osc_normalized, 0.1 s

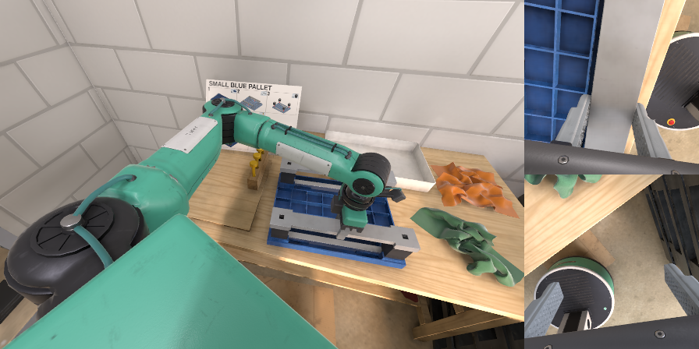R 549 -372 1045, 0 0 -100, 0 -100 0, 110. L 477 67 913, 0 0 -100, -88 -47 0, 44. Base. Head 39 46. Camera 110 50 1424, 54 44 -72, 63 -78 0

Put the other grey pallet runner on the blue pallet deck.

[0.000, 0.000, 0.000, 0.000, 0.000, 0.000, -1.00, 0.000, 0.000, 0.000, 0.000, 0.000, 0.000, -0.01, 0.000, 0.000, 0.000, 0.000, 0.000]
